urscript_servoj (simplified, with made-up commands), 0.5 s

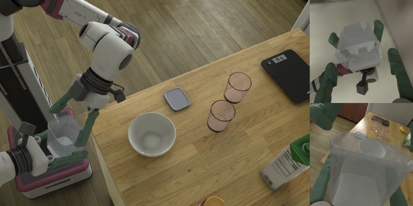R joints 61 -11 35 -112 84 -86, 470 193 190, -27 87 -41, 95 30 1, 89. L joints 35 53 121 97 -91 -17, 467 198 262, 23 -68 -69, 95 30 2, 100. Torso joints 841. Camera 836 235 888, -48 24 -84, 38 92 5
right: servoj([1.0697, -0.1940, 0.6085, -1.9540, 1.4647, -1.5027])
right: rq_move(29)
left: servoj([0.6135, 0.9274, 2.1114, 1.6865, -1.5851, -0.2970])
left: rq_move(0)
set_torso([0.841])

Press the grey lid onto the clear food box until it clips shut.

right: servoj([1.0711, -0.1924, 0.6053, -1.9524, 1.4648, -1.5045])
right: rq_move(87)
left: servoj([0.5145, 1.2447, 1.8928, 1.9247, -1.6415, -0.6642])
